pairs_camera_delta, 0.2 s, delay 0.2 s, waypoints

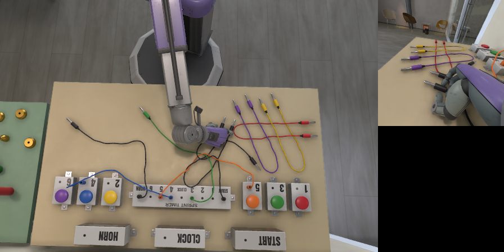R 126 6 1151, 17 -23 96, 94 34 -8, 7, tips 18 29 104, 18 66 105, 6 37 87, -9 31 79, -18 32 70. Base. Camera 1120, 0 -23 -97

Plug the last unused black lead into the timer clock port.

position x=+3 y=+0 z=+3 rotation rx=+0.2 ry=-0.4 rz=+0.1 grip=-6 thumb thumb_x=+0 thumb_y=+4 thumb_z=+0 index index_x=+1 index_y=-8 index_z=-2 middle middle_x=+0 middle_y=+0 middle_z=+0 ring ring_x=+0 ring_y=-1 ring_z=-2 little little_x=+0 little_y=+0 little_z=+1
